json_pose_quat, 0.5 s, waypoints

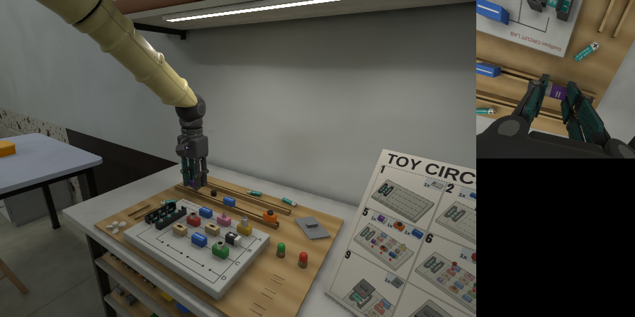R 888 -378 870, 0 -1 -100, 45 89 -1, 33. Camera 197 -602 1213, 93 12 -35, 13 -99 1
{"arm": {"position": [0.888, -0.378, 0.870], "rotation": [0.000, -0.232, -0.973, 0.003], "gripper": 0.033}}

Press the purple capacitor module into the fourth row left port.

{"arm": {"position": [0.699, -0.380, 0.907], "rotation": [0.001, -0.232, -0.973, 0.003], "gripper": 0.024}}
